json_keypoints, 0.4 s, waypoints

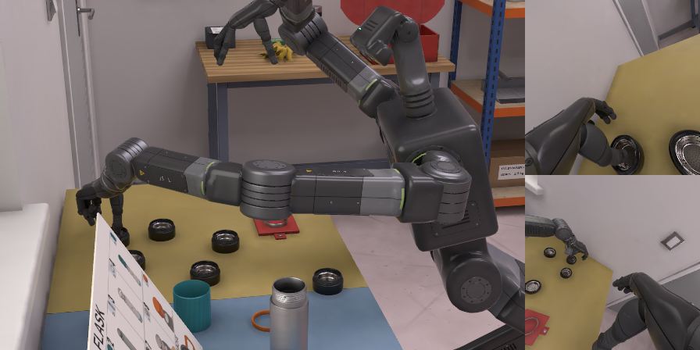R 449 -141 345, 0 0 -100, 100 0 0, 96, tips 15 -12 123, 21 106 124, 4 106 125, -13 107 122, -28 104 102. L 752 39 34, 6 -7 -100, -72 69 -9, 57, tips 16 -10 126, 24 -82 125, 6 -82 125, -10 -40 66, -22 -39 60. Base. Camera 424 1617 794, 0 -93 -38, -100 1 0
{"right": {"points": [449.6, -140.6, 465.0, 391.5, -140.6, 345.1, 507.5, -140.7, 344.9], "thumb": [14.9, -12.0, 123.1], "index": [21.1, 105.6, 124.2], "middle": [3.9, 106.3, 125.3], "ring": [-12.5, 106.7, 121.6], "little": [-28.1, 104.4, 102.2]}, "left": {"points": [744.4, 47.6, 153.9, 724.8, 65.9, 30.8, 779.6, 12.9, 38.0], "thumb": [15.9, -10.3, 125.9], "index": [24.0, -82.0, 125.2], "middle": [5.8, -81.8, 125.4], "ring": [-10.1, -39.9, 66.1], "little": [-21.7, -38.7, 59.6]}, "base": [0.0, 0.0, 0.000]}

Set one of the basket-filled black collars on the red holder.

{"right": {"points": [447.5, -140.5, 465.5, 389.4, -140.7, 345.5, 505.4, -140.7, 345.5]}, "left": {"points": [728.9, 60.1, 171.7, 701.9, 86.1, 51.6, 756.4, 33.4, 51.8], "thumb": [14.8, -11.4, 124.8], "index": [24.0, -82.2, 125.2], "ring": [-10.2, -40.0, 65.8], "little": [-21.2, -39.2, 59.2]}, "base": [0.0, 0.1, 0.000]}
